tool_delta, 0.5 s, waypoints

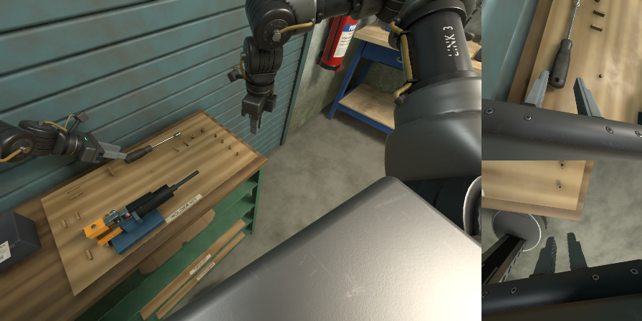R 46 401 443, 0 100 0, 43 0 90, 19. L -421 517 442, 48 76 43, 71 -6 -70, 41. Base. Head -30 52. Camera 592, 0 79 62, 100 0 0

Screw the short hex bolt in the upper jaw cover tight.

R500500500 L504498562500503509500 B500500500
